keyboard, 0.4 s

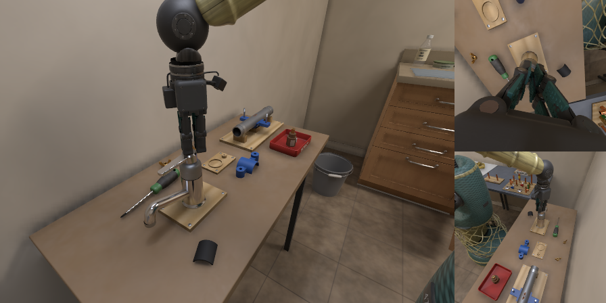R -75 240 428, 0 100 0, 32 0 -95, 9. Camera 1199, 0 52 86, 100 0 0

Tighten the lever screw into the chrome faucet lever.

> z15
